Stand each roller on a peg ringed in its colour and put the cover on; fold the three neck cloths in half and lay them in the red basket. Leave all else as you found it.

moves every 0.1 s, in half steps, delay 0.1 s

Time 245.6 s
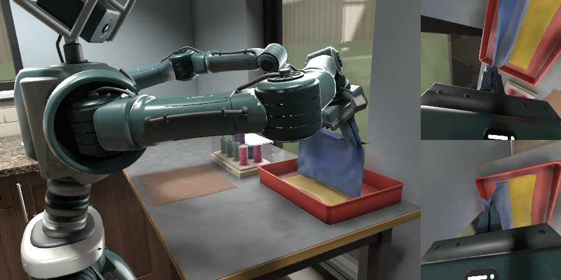C516 R587563442542589519419546463002e531522364 L568560484542588520419547465002e484513518

R473524486496500504500 L473524488496500504500
R473526486497502506500 L473526488497500506500e495500510
R473524486497500506500 L471526489499500506500e497502508
R473524486497500506500 L471524487499500506500e499508508
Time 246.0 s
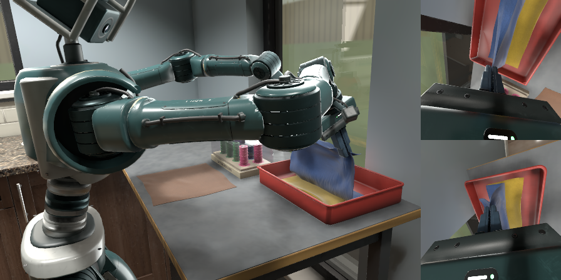C516 R581568439539590518418543463002e530524360 L562565482539590518417543464002e483514521

R473524486497500506500 L471522489497500506500e499506508
R471524487497500506500 L471522489497500506500
R473522488 L473522488499500506500
R477518488498502504500 L475520490499500506500
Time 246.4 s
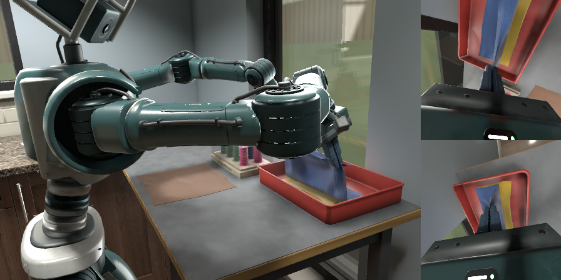C516 R575574436535592516416538462002e529526357 L555570479536592516416539463002e483515523

R481516490499500506500 L481516492498500504500
R485514493498500504500 L485512493498500504500
R490508495498500502500 L490510497
R494504497 L492506499
